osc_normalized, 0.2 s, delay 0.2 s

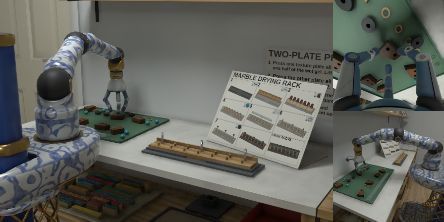R 643 237 49, -1 1 -100, 29 -96 -1, 47, tips 0 -31 147, 28 16 147, -27 16 147. Base. Camera -956 -1117 597, 80 54 -26, 56 -83 -1

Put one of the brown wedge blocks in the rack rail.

[0.007, 0.006, -0.089, 0.000, 0.000, 0.000, 0.33, 0.000, 0.000, 0.000, 0.000, 0.000, 0.000, 0.000, 0.000, 0.000, 0.000, 0.000, 0.000]
